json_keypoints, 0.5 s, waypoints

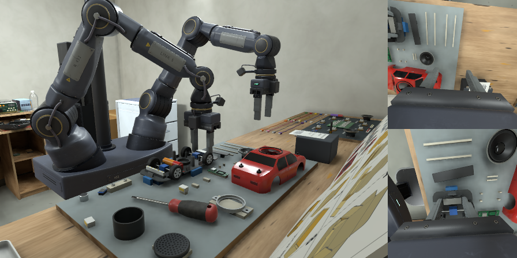R 406 93 51, 0 2 -100, 100 -1 0, 48. L 510 295 146, 0 0 -100, 1 100 0, 67. Base. Camera 882 -495 298, -64 74 -23, 76 65 -1
{"right": {"points": [406.3, 91.2, 171.0, 372.4, 93.6, 51.0, 440.3, 93.1, 51.0]}, "left": {"points": [509.6, 295.7, 266.2, 509.9, 339.1, 146.0, 509.2, 251.6, 146.3]}, "base": [0.0, 0.0, 0.000]}

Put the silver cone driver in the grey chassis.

{"right": {"points": [438.1, 50.9, 214.6, 392.8, 49.4, 94.5, 483.4, 57.1, 94.7]}, "left": {"points": [509.8, 284.3, 262.3, 510.0, 327.7, 142.2, 509.4, 240.2, 142.5]}, "base": [0.0, 0.1, 0.000]}
